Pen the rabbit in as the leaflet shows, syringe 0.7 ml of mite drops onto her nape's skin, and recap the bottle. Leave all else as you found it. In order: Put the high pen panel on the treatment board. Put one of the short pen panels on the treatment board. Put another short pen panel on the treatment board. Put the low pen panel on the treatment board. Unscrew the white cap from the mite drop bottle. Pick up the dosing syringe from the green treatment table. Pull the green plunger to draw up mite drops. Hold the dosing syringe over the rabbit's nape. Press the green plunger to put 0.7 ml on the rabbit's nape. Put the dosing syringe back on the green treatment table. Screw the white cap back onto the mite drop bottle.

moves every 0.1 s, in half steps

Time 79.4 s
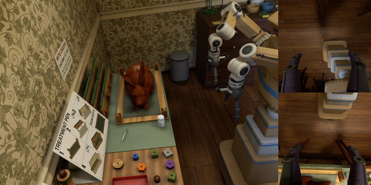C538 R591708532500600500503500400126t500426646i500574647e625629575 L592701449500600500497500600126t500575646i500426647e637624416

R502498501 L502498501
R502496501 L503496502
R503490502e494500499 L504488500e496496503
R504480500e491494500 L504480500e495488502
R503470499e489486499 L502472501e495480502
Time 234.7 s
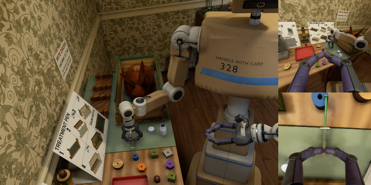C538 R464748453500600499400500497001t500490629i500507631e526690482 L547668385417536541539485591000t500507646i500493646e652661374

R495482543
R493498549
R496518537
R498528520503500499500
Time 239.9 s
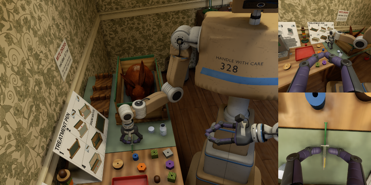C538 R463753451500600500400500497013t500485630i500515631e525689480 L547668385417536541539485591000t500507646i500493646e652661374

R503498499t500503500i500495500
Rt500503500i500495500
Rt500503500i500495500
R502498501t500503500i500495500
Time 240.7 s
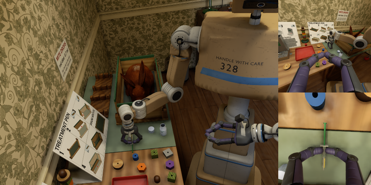C538 R463753451500600500400500497003t500489629i500508630e525689480 L547668385417536541539485591000t500507646i500493646e652661374

Ri500495498
hold
hold
R502498501
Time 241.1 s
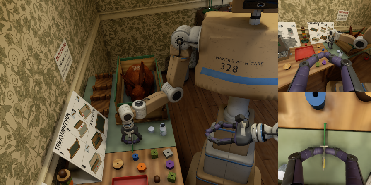C538 R463753451500600500400500497002t500489629i500508630e525689480 L547668385417536541539485591000t500507646i500493646e652661374

hold
hold
R502490501 L503494499
R502482501 L503492499
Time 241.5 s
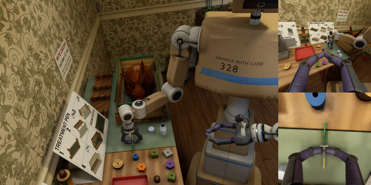C538 R463752451500600500400500497002t500489629i500507630e525689480 L547667385417536541539485591000t500507646i500493646e652661373

R502472501t500503499 L502492497501498498500
R502462501i500495498 L502492497
R502448501t500504498i500494497 L502490497
R502438497500502500500t500505498i500493496 L504490497
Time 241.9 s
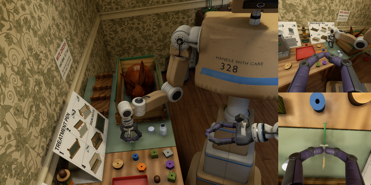C538 R463745451500600500400500497001t500489630i500507630e524690481 L547666384417537541538484591000t500507646i500493646e652660373

R501436469496508507500 L502490497501498498500
R498442437491516516500t500506497i500491495 L503488495
R497450411488524521500 L501488494501498498500
R497456398485528524500t500506496i500490494 L502488492
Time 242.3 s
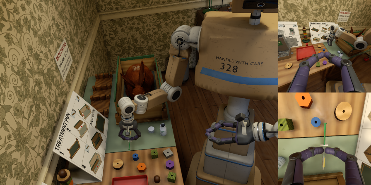C538 R462734440490599496401491508001t500490630i500508631e522689481 L547664383416538540537483592000t500507646i500493646e651658372

R500460393482526524500 L501486494501498498500
R502458394479524525500 L503486495501498498500
R504458395477524526500 L503484495501498498500
R508458395472522526500 L502484492501498498500
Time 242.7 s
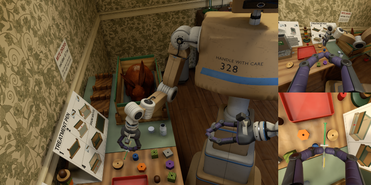C538 R462726418472595487407476527001t500490630i500508631e517687478 L546662381416538539535482592000t500507646i500493646e650657371

R514458396469518524500 L500484491501498498500
R520456399466512524500 L500484491501498498500
R527456398461508524500 L502482492501498498500
R534458402456504521500 L502482492502496497500
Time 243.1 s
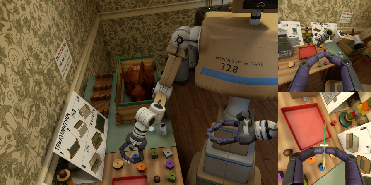C538 R464718396454584470415469543001t500490630i500508631e512685475 L546660379417539539534481592000t500507646i500493646e649654370

R543458405451498518500 L502482492
R553458413448492519500e533512498 L500482491501498498500
R560460426447484517500e544520515 L500482491501498498500
R563464436447476514500e548522529 L500482491502496497500
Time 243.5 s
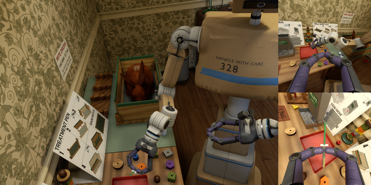C538 R474710377447563443417475549001t500490630i500508631e516686475 L546657376417540537531479593000t500507646i500493646e648651368

R565468449449470510500e539518540 L500482491
R567468457450466507500e519510547 L500482491499498497500
R567470471453460502500e495502550 L500482491499498497500
R566470480458454497500e473496549 L500482491502496497500
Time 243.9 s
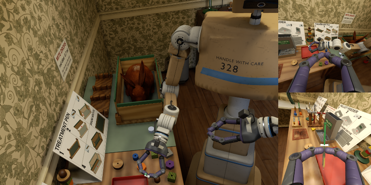C538 R487703367461537416408486537001t500490630i500507631e521689483 L545653374417542536529478593000t500507646i500493646e647647367

R564466492467448493500 L500484491
R559464501474446490500 L500484491501498498500e500478491
R552458509481444489500 L500484491501498498500e504474489
R551454512486442488500 L502484492501496498500t500497499e502474488
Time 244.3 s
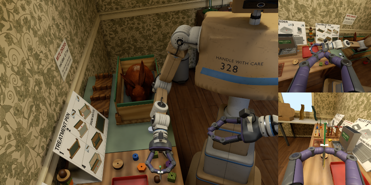C538 R500696366495521402400496504001t500490630i500507631e511685491 L545650372417543535527476593000t500507646i500493646e647643365

R547446515492440486500 L501486494501498498500
R546442516496440486500 L502484492501498498500
R542438519499440486500 L501488494501498498500i500504498
R542432519502440485500 L503486495501498498500t500498499
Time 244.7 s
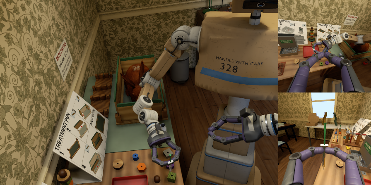C538 R510685369535516408406505465001t500490630i500508631e496676489 L545648370417544534525475594000t500507646i500493646e647640364

R542430519504440484500 L503488495501498498500
R544428520504442484500 L503488495501498498500
R544424520503442483500 L503490495
R544418520503442481500 L504488497500498500500
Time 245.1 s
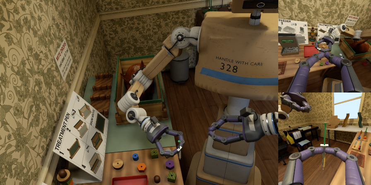C538 R520672373570512429429516432001t500490630i500508631e485665477 L544646369417545533524474594000t500507646i500494646e646638364

R545418518505444482500 L504490497
R545422518504446484500e478416403 L504490497501498498500
R540432515503454486500e485414416 L504492497
R527446513503466490500e491424433 L503492499
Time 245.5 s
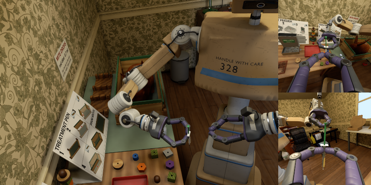C538 R529658377591504459459526412001t500490630i500508631e481651460 L544645367417545533522473594000t500507646i500494646e646637363

R517468510501480494500e498452458
R510484506
Li500503499
hold
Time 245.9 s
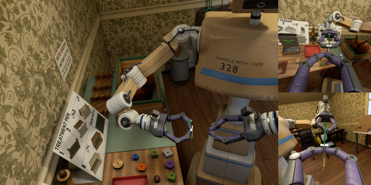C538 R530654378594501467468527409001t500490630i500508631e480646456 L544645367417545533522473594000t500507646i500494646e646636363

hold
hold
hold
hold
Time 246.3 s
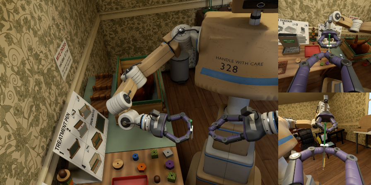C538 R530654378594501467468527409001t500490630i500508631e480645456 L544645367417545533522473594000t500507646i500493646e646636363

R507496504 L506496501
hold
R507498504 L505498503
hold
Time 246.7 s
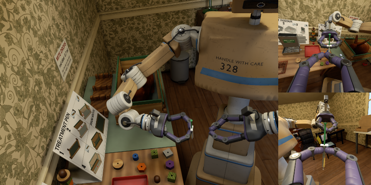C538 R531654378594501467468527409001t500490630i500508631e480646456 L544645367417545533522473594000t500507646i500493646e646636363

hold
Rt500506497i500489493 B496501495
B486503482
B472506464
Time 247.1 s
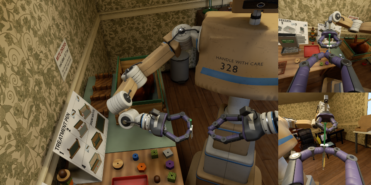C538 R530654380594501465466528410001t500490630i500507631e482646460 L543645369418545534524473593000t500507646i500493646e645636364

B459509448
B451511438
R511492509500500500500 L508494507 B452511438
B457509445
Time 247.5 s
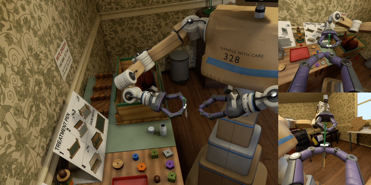C538 R530654410587502451452527416001t500490630i500507631e494646495 L542644397424545547539474588000t500507646i500493646e641637374

B468507459
R499500493 B483503478
B495497487
B501488483
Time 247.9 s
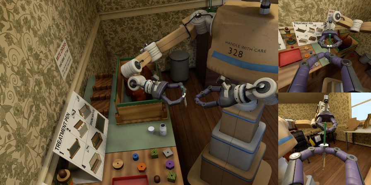C538 R531654422583502444446528421001t500490630i500507631e501645510 L541644408428545553546473585000t500507646i500493646e637636379

B502478470
B501467457
B501458445
B501451435
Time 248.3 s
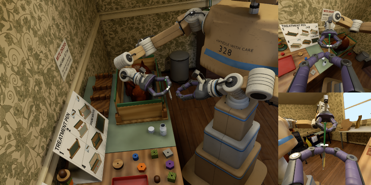C538 R514654441576502435437528427001t500490630i500507631e495646533 L523645426435545561555473579000t500507646i500493646e615636386

B501445426
B501442422
B500441420
B500443422
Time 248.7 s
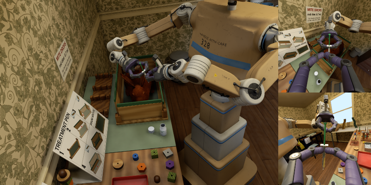C538 R489654481560502420423528442001t500490630i500507631e491646574 L494645464449545573571473566000t500507646i500493646e577636405

B500444425
B501450433
B501457442
B501467455
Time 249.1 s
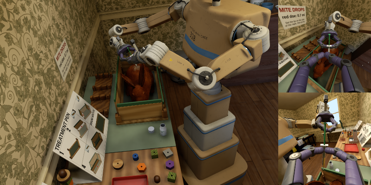C538 R475654521544501410413528458001t500490630i500507631e495646611 L477645504464546581582474551000t500507646i500493646e547636428

B500476468
B500487482
hold
hold
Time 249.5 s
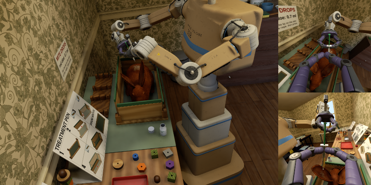C538 R473654534538502408411528464001t500490630i500507631e498646623 L474645516469545584585474546000t500507646i500493646e538636437

hold
hold
hold
hold
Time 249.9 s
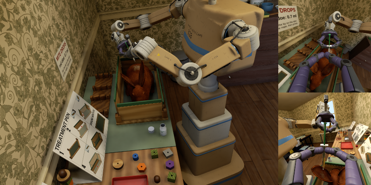C538 R473654534538501408411528464001t500490630i500507631e498646623 L474645516469545584585473546000t500507646i500493646e538636438

hold
hold
R505528496
R502562497e493498487
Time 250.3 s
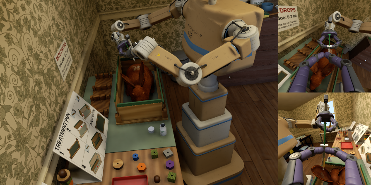C538 R473656533538502408411528464001t500490630i500507631e497646622 L474645516469545584585473546000t500507646i500493646e538636437

R502584497e492500477
R502586497501500503500e489500466 L501500503
R503576495e490502460 L493520517
R504570497 L483542531
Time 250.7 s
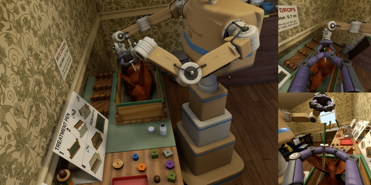C538 R472673533539501408411527463001t500490630i500507631e496647617 L473646517469545584585473546000t500507646i500493646e538637438

R504556497 L474558543
R505550498 L472564546
R505544498 L480558539
R505538498 L494548527
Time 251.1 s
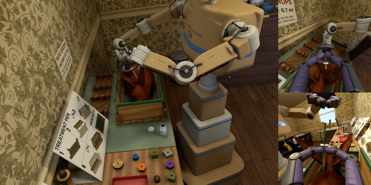C538 R472685533539502408411527463001t500490630i500507631e495648611 L467659526470545584585473545000t500507646i500493646e536640446

R505522498 L503538515
L508532511
R505498498 L509528509
R505496498 L508526511
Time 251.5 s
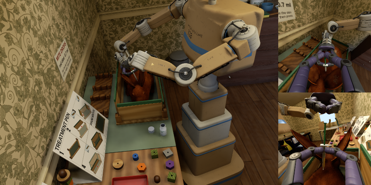C538 R472688533539502408411527463001t500490630i500507631e495649609 L467666529469545584585473545000t500507646i500493646e537644449

L506516506
hold
hold
hold
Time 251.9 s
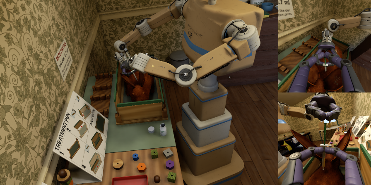C538 R472688533538502408411527463001t500490630i500507631e495649609 L467669530469545584585473546000t500507646i500493646e538646449

hold
hold
hold
L504496500
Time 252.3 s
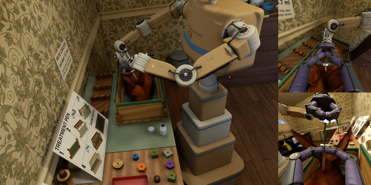C538 R472688533538502408411527463001t500490630i500507631e495649609 L467669530469545584585473546000t500507646i500493646e538646449

hold
hold
hold
R505498498
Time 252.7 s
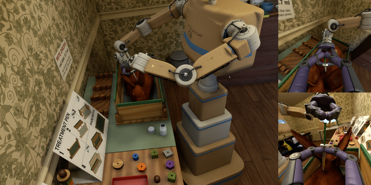C538 R472688533538502408411527463001t500490630i500507631e495649609 L467669530469545584585473546000t500507646i500493646e538646449

R505500498
R507502499
R507502499
R507502499
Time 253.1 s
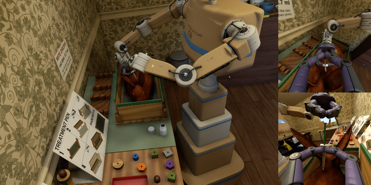C538 R472689533539502408411527463001t500490630i500507631e496650609 L467669530469545584585473546000t500507646i500493646e537646449

R507502499
R507502499
R507502499
R507502499
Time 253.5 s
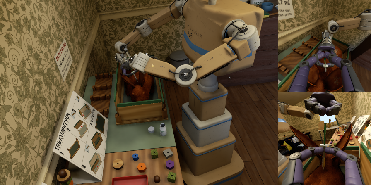C538 R472691533539502408411527463001t500490630i500507631e496650608 L467669530469545584585473546000t500507646i500493646e538646449

R507502499
R507502499
R505496498
hold
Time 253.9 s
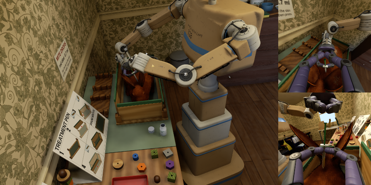C538 R473691533539502408411527463001t500490630i500507631e496651608 L467669530469545584585473546000t500507646i500493646e538646449

hold
hold
hold
hold
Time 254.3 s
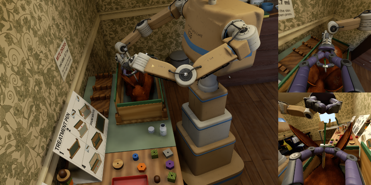C538 R473691533539502408411527463001t500490630i500507631e496651608 L467669530469545584585473546000t500507646i500493646e537646449

hold
L505500498
L505504498
L507506499
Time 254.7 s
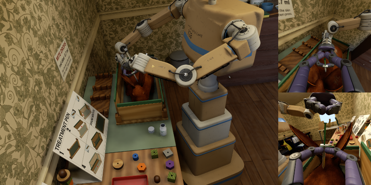C538 R473691533538502408411527463001t500490630i500507631e496651608 L467669530469545584585473546000t500507646i500493646e538646449

L507506499
L507508499
L507508499
L507508499
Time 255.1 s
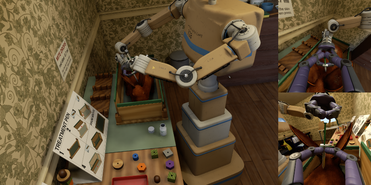C538 R473691533538502408411527463001t500490630i500507631e496651608 L468671531469545584585473546000t500507646i500493646e538648449

L507508499
L507508499
L507508499
L507508499
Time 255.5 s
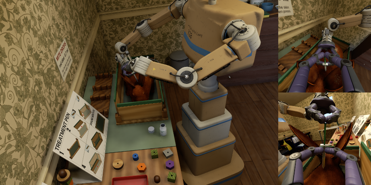C538 R473691533538502408411527463001t500490630i500507631e496651608 L468673531469545584585473546000t500507646i500493646e539649449

L507508499t500494497i500509496
Lt500496498i500507497
L504500500t500496498
Lt500495498
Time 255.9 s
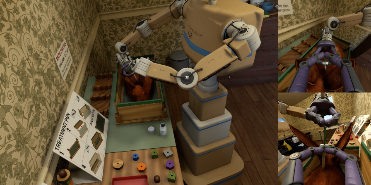C538 R473691533538502408411527463001t500490630i500507631e496651608 L469675531469545584585473546000t500507645i500494646e539650449

hold
hold
L505498498
L505502498
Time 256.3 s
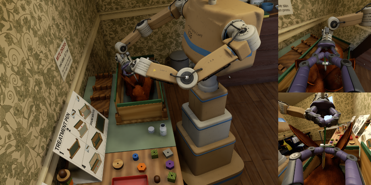C538 R473691533538502408411527463001t500490630i500507631e496651608 L469675531469545584585473546000t500506645i500494646e539650449

L507506499
hold
L505500498
hold
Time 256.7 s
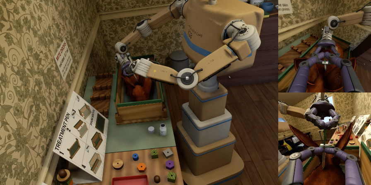C538 R473691533538502408411527463001t500490630i500507631e496651608 L469676531469545584585474546000t500506645i500494646e540651449

hold
hold
hold
L504502500
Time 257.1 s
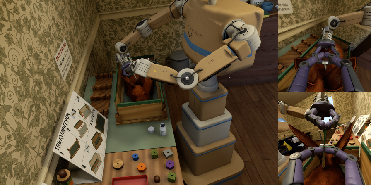C538 R473691533538502408411527463001t500490630i500507631e496651608 L469676531469545584585473546000t500506645i500494646e540651449

L506506501
L507510499
L507508499
L507508499
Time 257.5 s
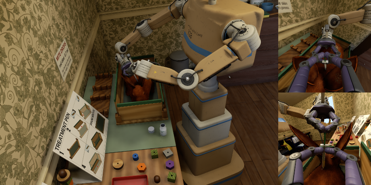C538 R473691533538502408411527463001t500490630i500508631e496651608 L470678531469545584585473546000t500506645i500494646e540652450

L507508499
L507508499
L506508501
Rt500505498i500488492 L506508501
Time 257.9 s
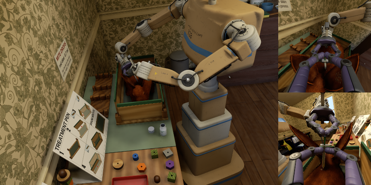C538 R473691533538502408411527463001t500490630i500508631e496651608 L470680532469545584585474546000t500506645i500494646e541653450

L507508499
L507508499
L507508499
hold
